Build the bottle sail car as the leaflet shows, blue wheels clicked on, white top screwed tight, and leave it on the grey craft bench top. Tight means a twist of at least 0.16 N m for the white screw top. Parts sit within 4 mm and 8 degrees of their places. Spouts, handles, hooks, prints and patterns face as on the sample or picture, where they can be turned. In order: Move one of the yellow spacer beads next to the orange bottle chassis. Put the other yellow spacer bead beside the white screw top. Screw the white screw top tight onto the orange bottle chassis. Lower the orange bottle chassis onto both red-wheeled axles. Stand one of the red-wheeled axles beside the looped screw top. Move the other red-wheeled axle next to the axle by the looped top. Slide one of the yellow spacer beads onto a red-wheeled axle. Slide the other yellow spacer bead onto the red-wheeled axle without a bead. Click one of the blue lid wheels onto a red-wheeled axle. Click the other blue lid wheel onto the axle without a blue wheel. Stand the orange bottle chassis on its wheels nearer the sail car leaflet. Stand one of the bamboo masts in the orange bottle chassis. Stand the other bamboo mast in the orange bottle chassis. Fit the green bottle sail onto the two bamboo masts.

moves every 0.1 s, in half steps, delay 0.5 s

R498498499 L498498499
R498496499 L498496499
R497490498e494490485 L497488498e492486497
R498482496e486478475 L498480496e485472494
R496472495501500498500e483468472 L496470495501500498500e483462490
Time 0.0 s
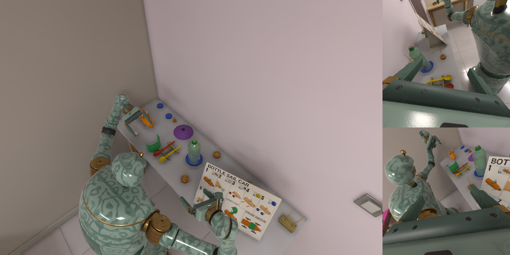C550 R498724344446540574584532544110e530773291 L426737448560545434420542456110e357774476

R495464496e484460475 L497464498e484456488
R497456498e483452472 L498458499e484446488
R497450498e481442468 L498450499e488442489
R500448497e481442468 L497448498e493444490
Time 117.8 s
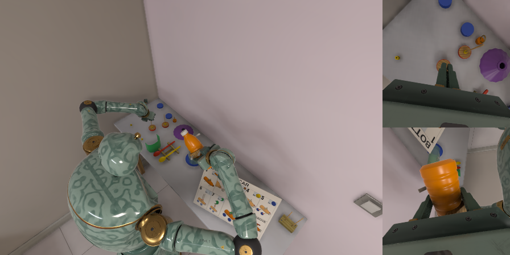C550 R506704385466572561426519436064e540689285 L425777506512590541595500470003e351708464

L498514499
L498510499
L498506499
hold
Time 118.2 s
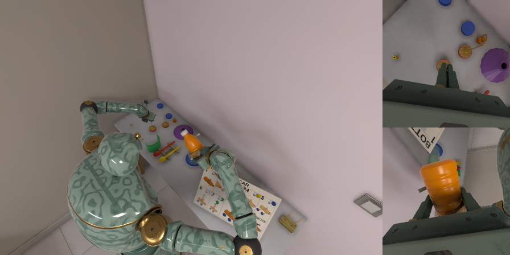C550 R506704385466572561426519436064e540689285 L426780506513591540595500470003e352709464

L498502499500500500500
hold
hold
L500502500500500500523
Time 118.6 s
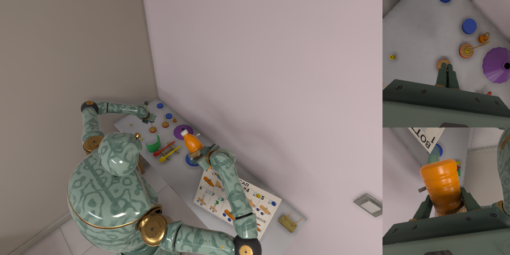C550 R506704385466572561426519436064e540689285 L426783506513591540595500470003e353710465

hold
hold
L498500499
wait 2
L499496497
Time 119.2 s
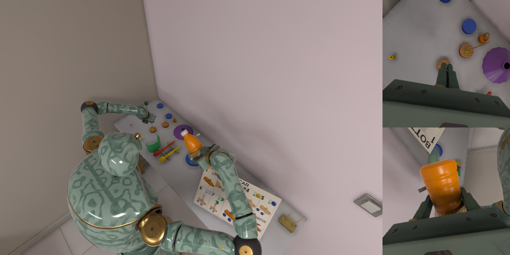C550 R506704385466572561426519436064e540689285 L426783506513590541595499470012e353710465

L499488495
L496478491
L495466485
L495452481
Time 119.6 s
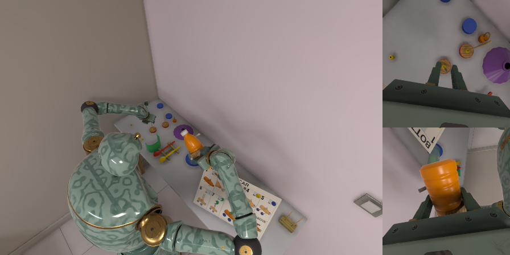C550 R506704385466572561426519436064e540689285 L426783506513590541595499470026e353710465

L496438479
L502426480
L508412486e496476500
L517400491
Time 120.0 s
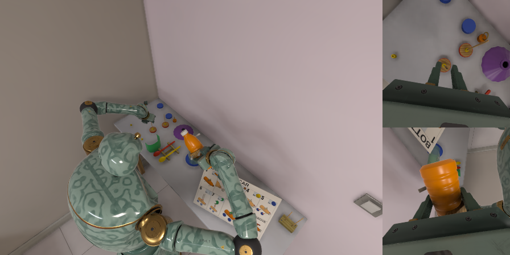C550 R507704385466572561426519436064e540689285 L425780504513590541595499470026e351709464

L522388494
L525384497
L524384498
L530386497
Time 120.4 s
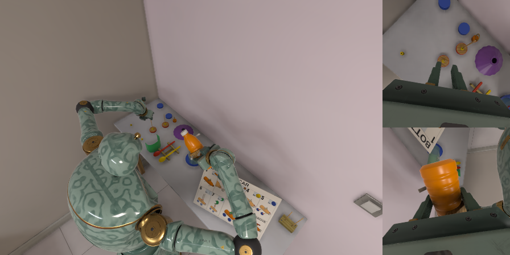C550 R506704385466572561426519436064e540689285 L425766500514590541595499470026e348707462

L535390495
L545398494
L560408494e568440511
L570424493e577444508
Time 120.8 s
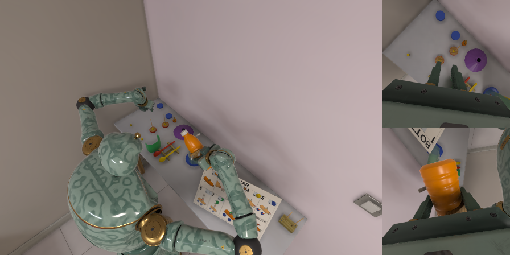C550 R506704385466572561426519436064e540689285 L429743499514590541595499470026e350702464

L572438492e577450504
L562456493e564466501
L543470495
L524486496
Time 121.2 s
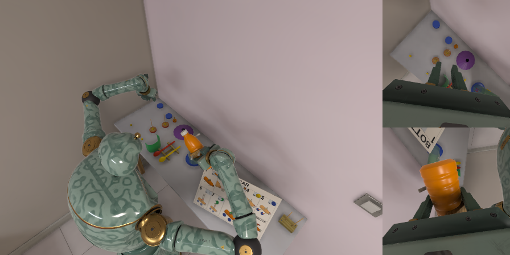C550 R506704385466572561426519436064e540689285 L438720498513591540595499470026e360693467

L508492498
hold
hold
hold
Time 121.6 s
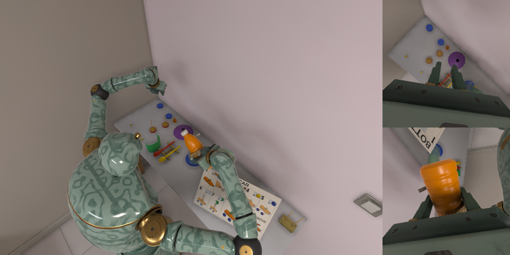C550 R507704385466572561426519436064e540689285 L452709497513591540595500470026e375683467

L500500500 B500503500
B500512500
B501525501
B501537501
